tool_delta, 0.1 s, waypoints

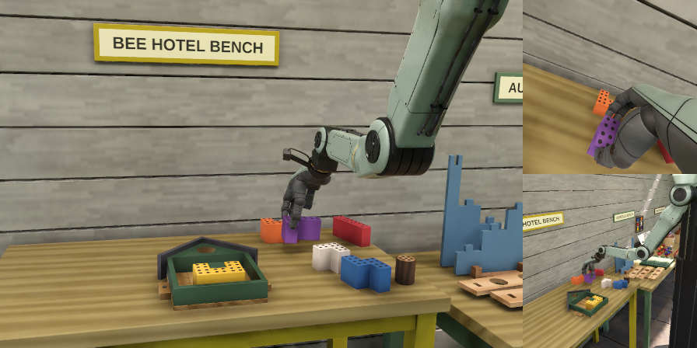R 87 361 1347, -24 97 -2, -9 0 100, 61, tips 19 16 149, 31 96 150, 8 96 150, -13 48 74. Base. Camera 460, 0 18 98, 100 -2 0

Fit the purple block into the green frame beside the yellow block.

R537458469492500529486t502531494i499484497m499483496r500501496
